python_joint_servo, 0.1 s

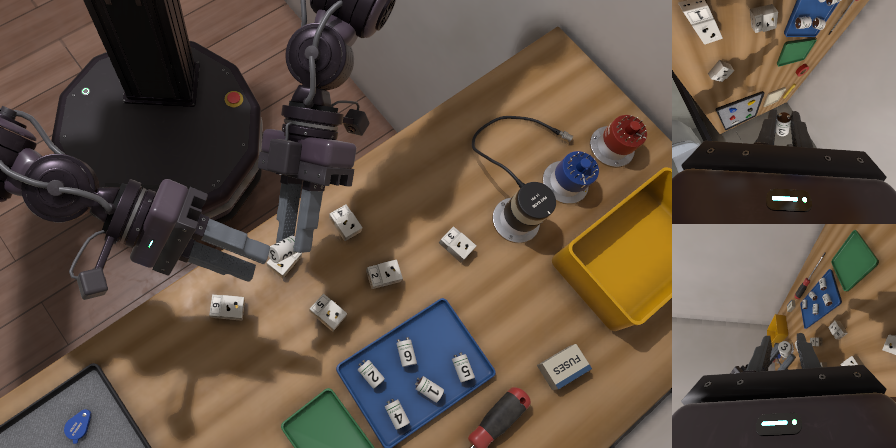R joints 76 1 -82 68 -22 2 -35, 570 305 210, 25 91 -32, 21 -37 -90, 36. L joints 40 102 -54 128 -16 -20 58, 534 353 188, 86 -10 -50, 42 68 59, 20. Torso joints 668. Camera 762 350 883, -34 7 -94, -1 100 8
right.servo_j([1.333, 0.013, -1.437, 1.194, -0.379, 0.041, -0.606])
right.gripper.move(0.036)
left.servo_j([0.705, 1.782, -0.944, 2.241, -0.273, -0.348, 1.008])
left.gripper.move(0.020)
torso.move(0.668)

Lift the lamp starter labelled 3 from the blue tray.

right.servo_j([1.333, 0.014, -1.437, 1.196, -0.378, 0.040, -0.606])
left.servo_j([0.712, 1.763, -0.926, 2.238, -0.296, -0.338, 1.001])
left.gripper.move(0.000)
